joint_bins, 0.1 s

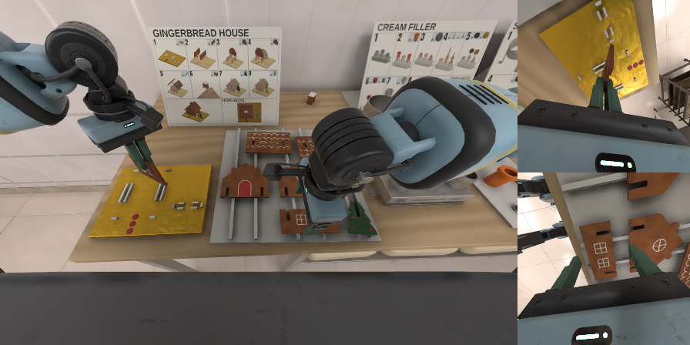R joints 122 34 -92 134 -90 87 6, 348 -103 76, 6 2 -100, 100 7 6, 86. L joints 123 52 -86 112 -79 104 -65, 441 260 128, -14 7 -99, -79 59 16, 5. Torso joints 400. Base. Head 0 54. Camera 190 0 434, 59 0 -81, 0 -100 0

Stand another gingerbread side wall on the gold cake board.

128 130 128 129 129 128 129 199 125 141 129 143 115 122 104 0 128 128 128 128 128 128
